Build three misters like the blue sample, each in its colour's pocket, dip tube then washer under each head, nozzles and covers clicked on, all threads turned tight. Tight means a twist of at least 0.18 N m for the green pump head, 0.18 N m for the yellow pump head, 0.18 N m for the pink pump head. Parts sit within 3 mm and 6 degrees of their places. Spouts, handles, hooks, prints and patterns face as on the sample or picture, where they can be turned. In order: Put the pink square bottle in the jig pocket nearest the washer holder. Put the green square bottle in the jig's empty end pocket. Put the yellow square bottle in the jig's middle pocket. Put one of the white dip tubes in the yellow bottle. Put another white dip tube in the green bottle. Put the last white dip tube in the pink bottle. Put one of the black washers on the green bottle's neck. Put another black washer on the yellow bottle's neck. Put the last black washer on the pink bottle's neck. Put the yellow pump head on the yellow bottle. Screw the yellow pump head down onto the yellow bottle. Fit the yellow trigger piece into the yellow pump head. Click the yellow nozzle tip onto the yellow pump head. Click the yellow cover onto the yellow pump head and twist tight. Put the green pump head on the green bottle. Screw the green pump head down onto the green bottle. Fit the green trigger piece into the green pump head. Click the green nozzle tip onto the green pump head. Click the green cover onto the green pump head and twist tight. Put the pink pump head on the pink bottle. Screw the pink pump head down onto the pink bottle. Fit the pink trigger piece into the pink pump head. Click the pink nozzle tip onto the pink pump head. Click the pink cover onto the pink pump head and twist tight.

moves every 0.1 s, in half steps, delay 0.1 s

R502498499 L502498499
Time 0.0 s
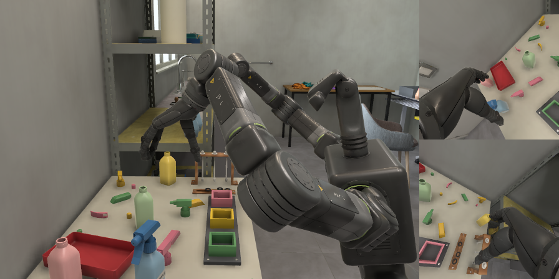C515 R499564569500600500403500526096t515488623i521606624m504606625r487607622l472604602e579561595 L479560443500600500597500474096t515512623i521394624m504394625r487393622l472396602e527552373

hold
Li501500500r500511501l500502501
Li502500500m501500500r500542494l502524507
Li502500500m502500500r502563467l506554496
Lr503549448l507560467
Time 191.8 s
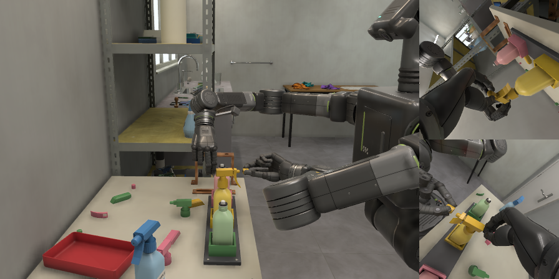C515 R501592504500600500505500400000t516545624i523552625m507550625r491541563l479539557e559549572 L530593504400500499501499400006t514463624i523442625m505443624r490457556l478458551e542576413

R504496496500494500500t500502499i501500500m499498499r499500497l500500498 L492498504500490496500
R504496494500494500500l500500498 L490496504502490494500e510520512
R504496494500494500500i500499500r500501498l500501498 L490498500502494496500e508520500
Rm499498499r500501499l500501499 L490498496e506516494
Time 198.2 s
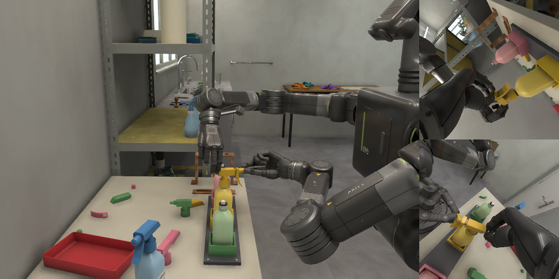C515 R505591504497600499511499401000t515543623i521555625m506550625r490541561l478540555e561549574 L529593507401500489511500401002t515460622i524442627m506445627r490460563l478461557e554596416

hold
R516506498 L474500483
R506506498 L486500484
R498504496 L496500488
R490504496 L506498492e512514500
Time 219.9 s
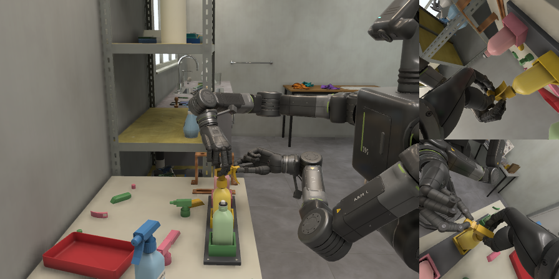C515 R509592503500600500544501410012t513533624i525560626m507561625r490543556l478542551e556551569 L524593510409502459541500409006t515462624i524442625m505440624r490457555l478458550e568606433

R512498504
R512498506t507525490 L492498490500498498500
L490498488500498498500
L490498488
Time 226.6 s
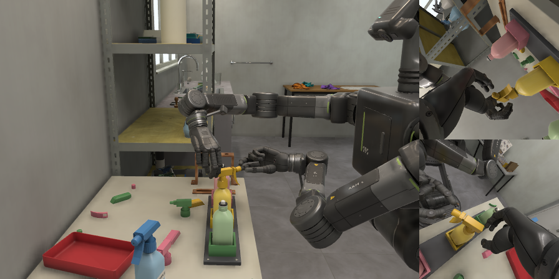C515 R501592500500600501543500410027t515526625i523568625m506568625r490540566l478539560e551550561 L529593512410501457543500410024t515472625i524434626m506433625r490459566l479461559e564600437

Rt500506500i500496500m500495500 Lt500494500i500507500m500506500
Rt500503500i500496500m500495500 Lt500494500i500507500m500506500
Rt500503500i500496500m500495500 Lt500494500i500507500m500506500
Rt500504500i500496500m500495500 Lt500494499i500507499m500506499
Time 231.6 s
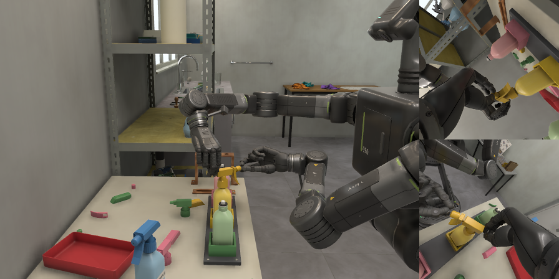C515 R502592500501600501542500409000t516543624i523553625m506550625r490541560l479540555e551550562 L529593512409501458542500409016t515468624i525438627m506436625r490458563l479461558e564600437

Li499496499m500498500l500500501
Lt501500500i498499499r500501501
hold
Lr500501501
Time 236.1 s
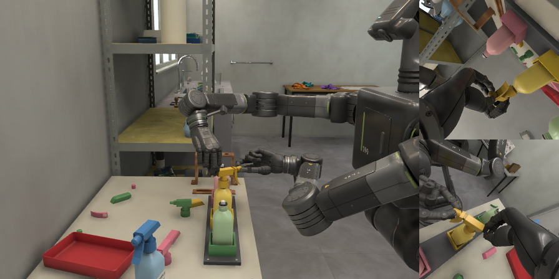C515 R502592501500600501546501411000t516543624i524553625m506550625r490541560l479540555e551549561 L526593511412496453548500412007t515465623i524443625m505443624r490459557l478459552e560594438

R504498498t500503499 L502498494502512500500e499516476
R504498498 L500498492500514500500r499499499e499516474
L500498492500512500500e501512476
Le502508486
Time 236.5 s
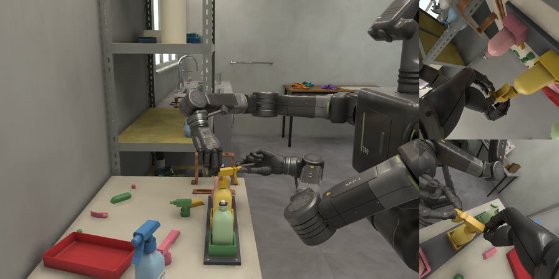C515 R502592500500600501546501411000t516543624i524552625m506550625r490541560l479540555e551549562 L525593510408496460540500408006t515464623i524443625m505443624r490458556l478458551e560597433

R504498500
hold
hold
L498498496498506504500
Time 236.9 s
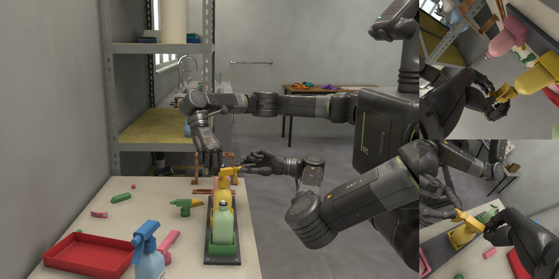C515 R502592501500600501546501411000t516543624i524552625m506550625r490541560l479540555e551550562 L526593511408496461539500408006t515464623i524443625m505443624r490458556l478458551e560597433

L498500492498512506500e499510476
L498500490498516506500e503520464
L498500488498518506500e507524458
L496500490496518508500e503518458
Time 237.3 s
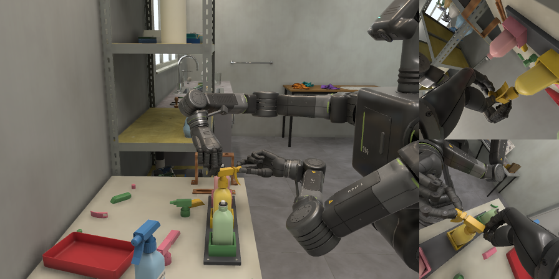C515 R502592501500600501545501411000t516543624i524552625m506550625r490541560l479540555e551550562 L525593510405492470530500405006t515464623i524443625m505443625r490458556l478458551e560601426

L496500492496514508500t503480492i497514494m500512494r500499500e501512464
L496500492498508504500
L496500494500504502500
hold
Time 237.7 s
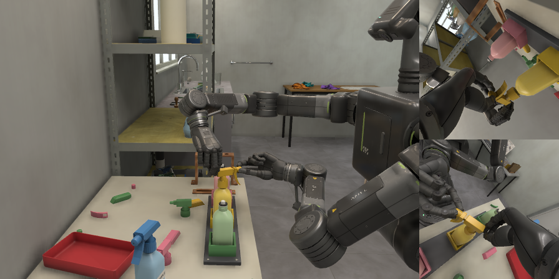C515 R502592501500600501545501411000t516543624i524552625m506550625r490541560l479540555e551549562 L525594510403489477523500403006t515464623i524443625m505443625r490457556l478458551e561602422

L496498496
hold
L496498494
L494498494500502500500e504506492
L492498492e508512488
R506498498 L490498492500502502500e510514486
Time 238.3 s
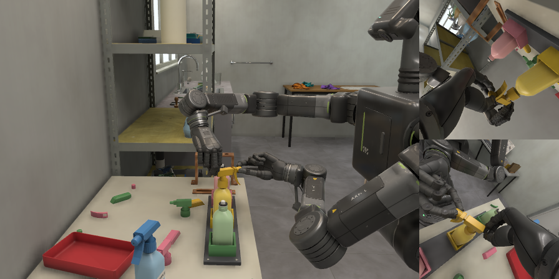C515 R502592501500600501545501411000t516543624i524552625m506550625r490541560l479540555e551549562 L525594510403489478522500402006t515464623i524443625m505443625r490457556l478458551e561603421

L490498490500502502500e506508486
R508496500 L490498490498502502500
L490498490498502502500
R508498502
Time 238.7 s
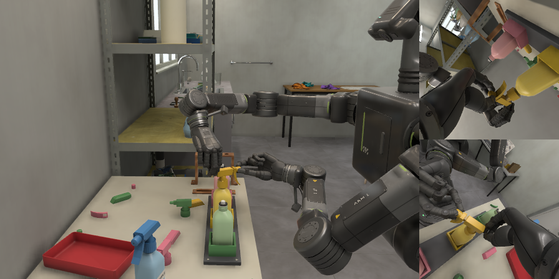C515 R502592500500600501545501411000t516543624i523552625m506550625r490541560l479540555e551549562 L525593509403488481519499402006t515464623i524443625m505443625r490457556l478458551e562605419

L488500490
hold
hold
hold
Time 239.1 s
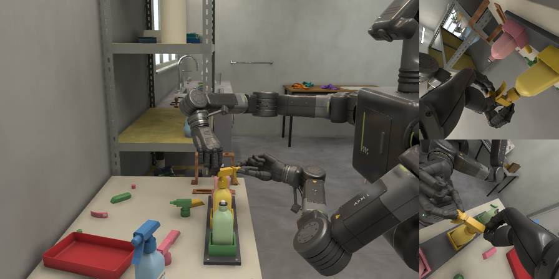C515 R502592501500600501545501411000t516543624i523552625m506550625r490541560l479540555e551549562 L525594509402487482518499402006t515464623i524443625m505443625r490457556l478458551e562605419

hold
L488498490500496500500
R508498502 L486498490500494500500
R510498502i501500500 L486498490500492500500t502481493i497515494
R510498504t500503498 L484498490500490500500
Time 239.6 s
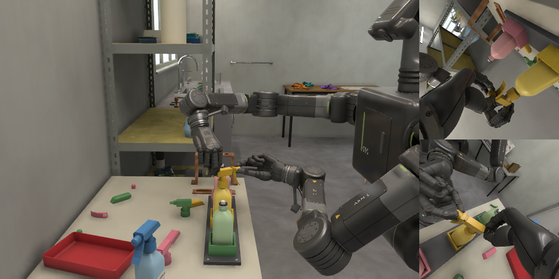C515 R502592500499600501545501411000t516543624i523552625m506550625r490541560l479540555e551549562 L524594509403487480520499402005t515463623i524443625m505443624r490457556l478458551e562605419

R510500504 L484498490500490500500
R512500504 L484498488500490502500
L484498488500492502500
R512500506 L484498488500492500500
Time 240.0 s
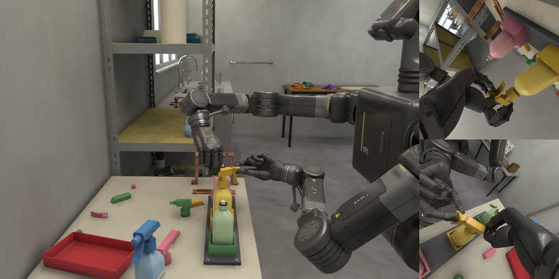C515 R503592500499600501545501411000t516542624i523551625m506550625r490541560l479540555e552550563 L524594510404487477524499403005t515463623i525444625m505443624r490457556l478458551e563605421

hold
L484498486t503479492i496511496m501510495
Ri501500500
hold
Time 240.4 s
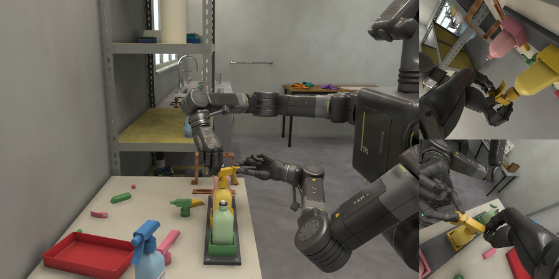C515 R503592501499600501545501411000t516542624i523552625m506550625r490541560l479540555e552550563 L524594510404488476525499403005t515462622i524442626m506441625r490457556l478458551e564605422

hold
hold
hold
hold
L484498486502490498500
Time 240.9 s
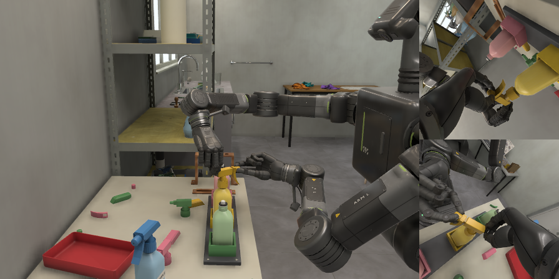C515 R503592500499600501545501411000t516542623i523552625m506550625r490541560l479540555e552550563 L524594510404488476525500403005t515461622i524441626m506441625r490457556l478458551e564605422

L484498486502486496500
L484496488504482494500
Ri500499500 L484496488504480494500
R512500506 L484496486506480492500
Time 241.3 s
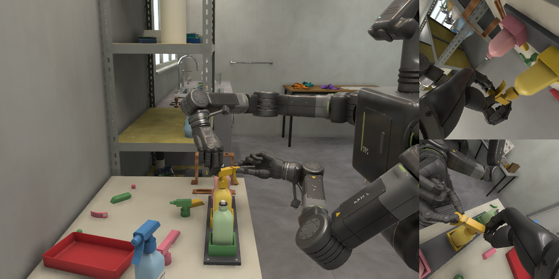C515 R503592500499600500545501411000t516542623i523552625m506550625r490541560l479540555e552550563 L524593510406492468532501405006t515462623i524441626m506441625r490457556l478458551e566606427

L484498486504482494500
L484498484502486496500
hold
hold
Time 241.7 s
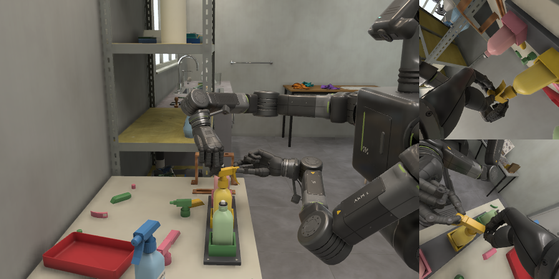C515 R503592501499600501545501411000t516542623i522552625m506550625r490541560l479540555e552550563 L523593509408496461539502408006t515462623i524441626m507441624r490457556l478458551e567606430

hold
L486498486500494500500
R510500506
Rt500504499 L484498486500492500500
hold
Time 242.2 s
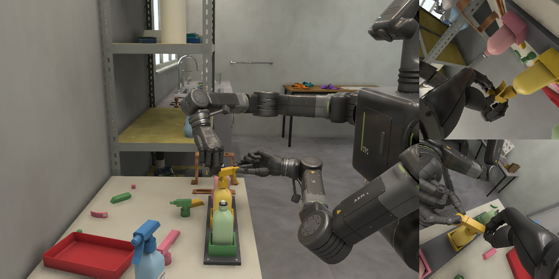C515 R503592501499600501545501411000t516542624i522552625m506550625r490541560l479540555e552550563 L523593509408496460540502408006t515462623i524441626m507441624r490457556l478458551e568606431

L484498484
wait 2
R508502504 L488498486
R504502502 L492500488
R500502500 L496500492
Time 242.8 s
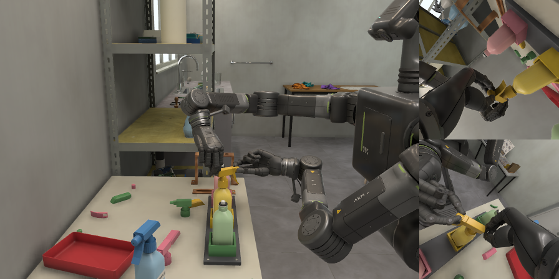C515 R503592501499600501545501411000t516542624i522552625m506550625r490541560l479540555e552550563 L523593509409496459541502409006t515462623i524441626m507441625r490457556l478458551e568606431

R498500498500498498500 L500498494
R496500498 L502498496500496500500
R496500496 L504500498
hold
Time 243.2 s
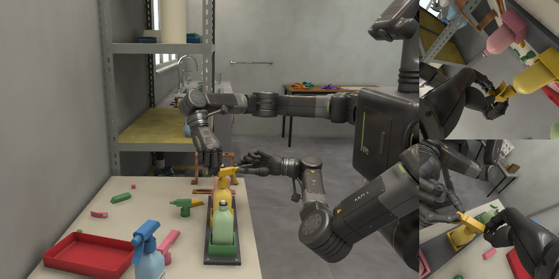C515 R502592500501600501546500411000t516542624i523552625m506550625r490541560l479540555e551550561 L523593509410496458542502409006t515463623i524442626m507442625r490457556l478458551e568606432

hold
hold
Le486488502
Rt500503499 Le470472503
Le458460505
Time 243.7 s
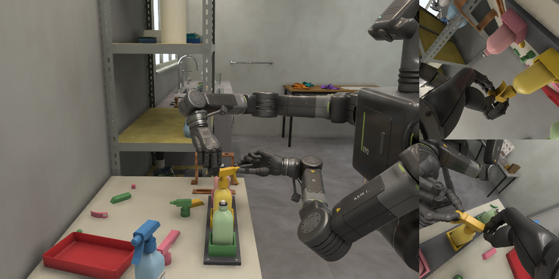C515 R502592500500600501546500411000t516542624i523552625m506550625r490541560l479540555e551550561 L524593509410496458542502409006t515463623i524442626m507442625r490457556l478458551e566604432

Le456454507
R502496498r500500501 Lt502484494i498510496m499509496e462456509
R500482496t500498500i500503500m500504500r500500502l500499501 Lt501495498i499503499m500503499e472464509
R500466498500504500500t500488501i501511501m500513501l500500502 L504498498t500501500i500499500m500499500
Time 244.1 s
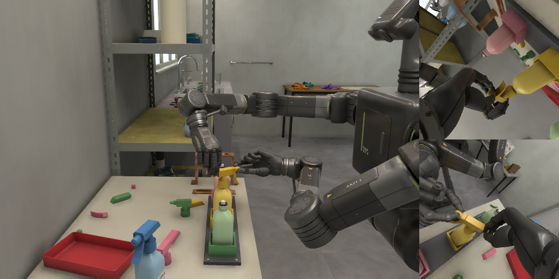C515 R502591500500600501546500411000t516542624i523553625m506551625r490541561l479540555e550549561 L524593509410496458542502409007t515463623i524442626m506442625r490457556l478458551e558595433

R508450510500518500500t499482500i502514500m500518500r500500502l500500502 Lt500501500i500498500
R521440530500536500500t499484500i500513500m500515500r500500502 L508498500t500501500i500498500m500498500
R539442555500564502500t499492500r500500502l500500502e576474596 L516500506t500502500i500498500m501498500e504496512
R554448575500588502500r500500502e609474620 L528498513t500506500i500493500m501494500r500501501l500501501
